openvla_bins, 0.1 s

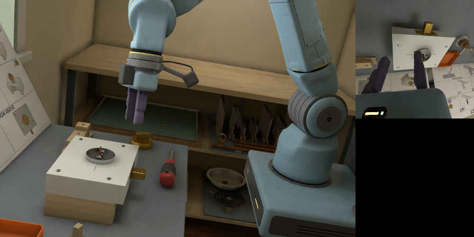R -75 -2 767, -14 99 9, 38 14 -91, 48. Camera 411, 16 -93 -33

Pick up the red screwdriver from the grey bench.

132 129 130 127 150 132 170
